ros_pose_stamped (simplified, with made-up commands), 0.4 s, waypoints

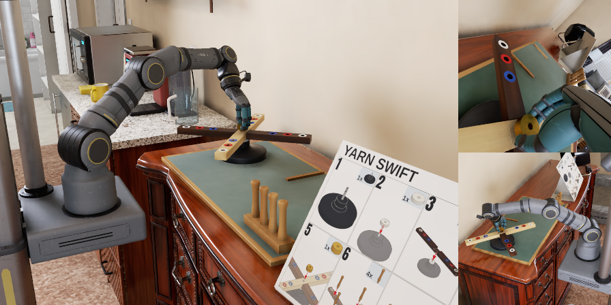R 549 118 114, 0 0 -100, -3 -100 0, 26, tips 14 19 104, 17 57 105, 4 57 105. Base. Camera -118 -1275 565, 38 86 -33, 91 -41 -2
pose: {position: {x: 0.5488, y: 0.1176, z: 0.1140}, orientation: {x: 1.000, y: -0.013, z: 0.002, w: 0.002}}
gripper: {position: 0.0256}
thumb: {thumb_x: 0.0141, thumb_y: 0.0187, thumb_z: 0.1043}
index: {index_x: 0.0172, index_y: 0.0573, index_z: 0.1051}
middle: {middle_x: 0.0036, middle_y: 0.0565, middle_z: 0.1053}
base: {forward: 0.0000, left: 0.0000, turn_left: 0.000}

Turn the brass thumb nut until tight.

pose: {position: {x: 0.5492, y: 0.1176, z: 0.1135}, orientation: {x: 0.999, y: 0.040, z: 0.001, w: 0.002}}
gripper: {position: 0.0301}
thumb: {thumb_x: 0.0138, thumb_y: 0.0159, thumb_z: 0.1044}
index: {index_x: 0.0175, index_y: 0.0598, index_z: 0.1054}
middle: {middle_x: 0.0033, middle_y: 0.0583, middle_z: 0.1054}
base: {forward: 0.0001, left: 0.0000, turn_left: 0.000}
